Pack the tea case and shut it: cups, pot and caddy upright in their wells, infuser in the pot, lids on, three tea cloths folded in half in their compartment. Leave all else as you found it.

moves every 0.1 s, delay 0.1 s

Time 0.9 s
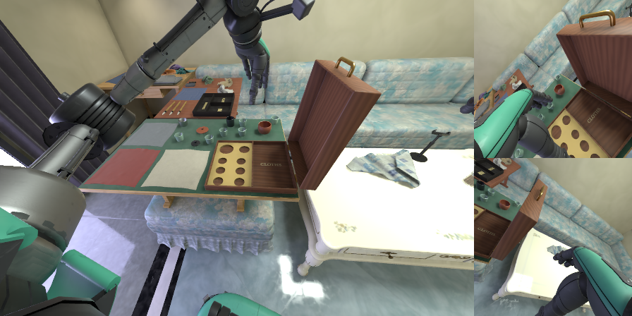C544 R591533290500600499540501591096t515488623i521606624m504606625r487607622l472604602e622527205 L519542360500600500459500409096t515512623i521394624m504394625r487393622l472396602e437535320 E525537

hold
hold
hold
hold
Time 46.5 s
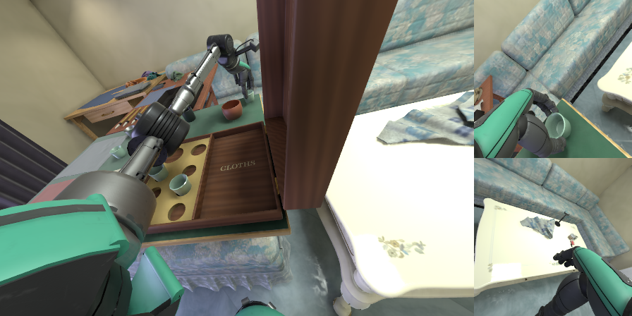C542 R585521239499600499562501578096t515488623i521606624m504606625r487607622l472604602e606528166 L491565418499600500467499406043t515485625i524428625m506425625r490460566l478461560e444537323 E542525

Lt501486498r500500497
Lt501486498i499508499m500508499r500500497l501499497
Lr500500497
Ll501499498
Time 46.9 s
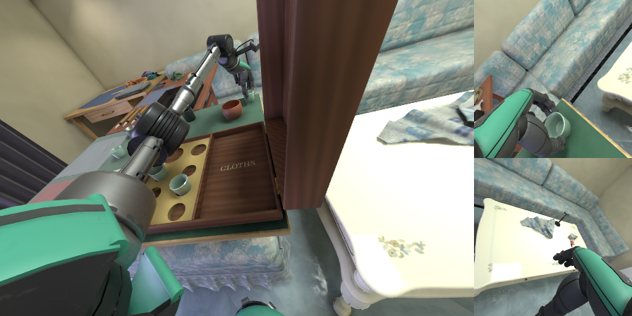C542 R585521239499600499562501578096t515488623i521606624m504606625r487607622l472604602e606528166 L491565418499600500467499406040t515482624i523427625m506426625r490460563l479461557e444537323 E542525

Lm500508498r500500497l500500498
hold
Lr500499497l500500498
hold
hold
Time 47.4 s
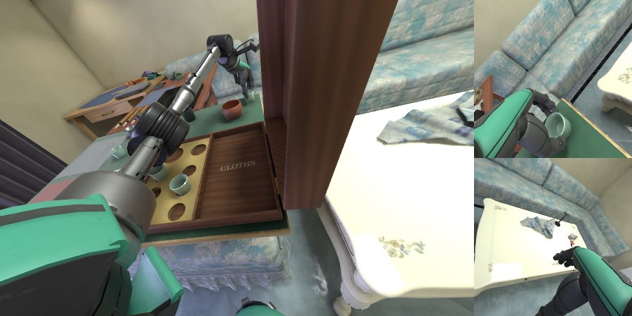C542 R585521239499600499562501578096t515488623i521606624m504606625r487607622l472604602e606528166 L491565418499600500467499406040t515482624i524428625m506426625r490460558l479460553e444537323 E542525

L500493499r500499499l500499499
L500485499
L500476500
L500471500r499499499l500499499
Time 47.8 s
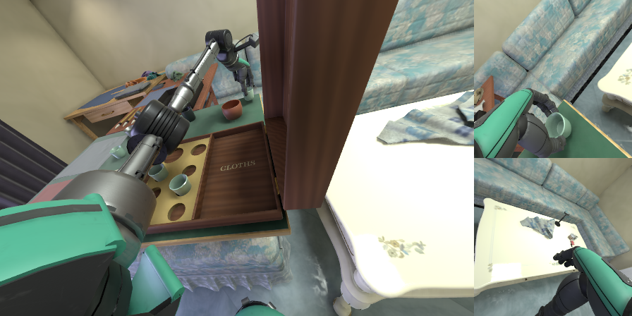C542 R585521239499600499562501578096t515488623i521606624m504606625r487607622l472604602e606528166 L491561417499600500467499406040t515482624i524428625m506426625r490459557l478459552e445536323 E542525

L498467498
L494467495
L483473488500503500500
L472481479500507500500e459505496
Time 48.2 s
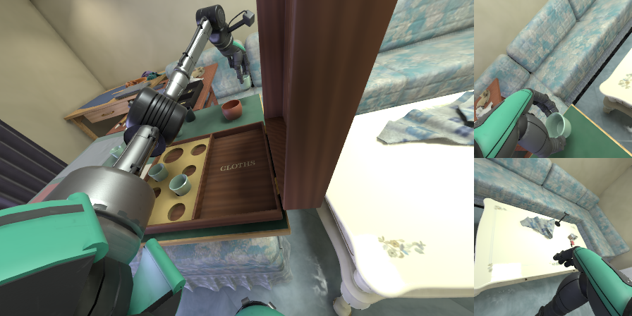C542 R585521239499600499562501578096t515488623i521606624m504606625r487607622l472604602e606528166 L489548416499600500467499406040t515482624i524428625m506426625r490458556l478458551e447530323 E542525

L465490473500508499500e446510492
L462497470500509499500
L461500469499509500500
L461499469499509500500
